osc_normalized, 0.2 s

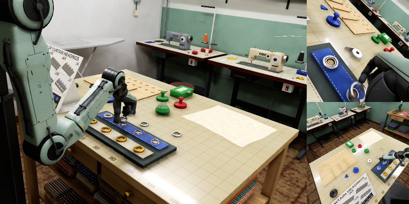R 203 441 50, 1 0 -100, 16 99 0, 22, tips 23 27 129, 23 84 130, 8 54 79, -14 51 70. Base. Camera 540 -622 595, -18 91 -37, 97 22 7

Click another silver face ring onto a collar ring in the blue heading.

[0.001, 0.002, -0.091, 0.000, 0.000, 0.000, 0.87, 0.002, 0.017, -0.006, 0.002, -0.016, -0.002, 0.000, -0.001, -0.006, 0.000, 0.001, -0.008, 0.000, 0.000, 0.000]
